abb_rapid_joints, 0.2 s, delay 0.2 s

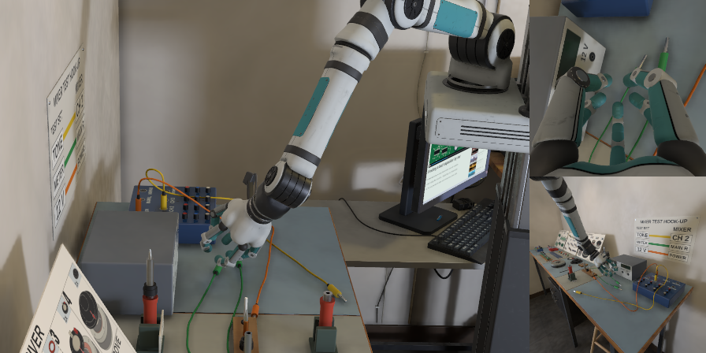R joints -54 65 81 -60 50 -46, 554 390 78, 56 -36 -74, -62 41 -67, 35, tips 0 -26 146, 25 -8 146, 15 21 146, -15 21 146, -25 -8 146. Torso joints 838. Camera 243 1944 853, 13 -92 -36, -99 -16 5
MoveAbsJ [-53.7,64.7,81.3,-60.2,50.2,-46.2], vmax, fine, tool0;
g_MoveTo 35.5;
Set_thumb [0.0,-26.1,146.3];
Set_index [24.7,-8.1,146.2];
Set_middle [14.8,20.8,146.5];
Set_ring [-14.8,20.8,146.4];
Set_little [-24.8,-8.0,146.2];
Set_torso [837.8];

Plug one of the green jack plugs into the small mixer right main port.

MoveAbsJ [-52.7,66.3,74.8,-50.3,58.9,-46.1], vmax, fine, tool0;
g_MoveTo 40.3;
Set_thumb [0.0,-27.6,146.3];
Set_index [26.7,-8.6,146.2];
Set_middle [16.3,22.7,146.4];
Set_ring [-16.3,22.8,146.4];
Set_little [-26.3,-8.6,146.2];
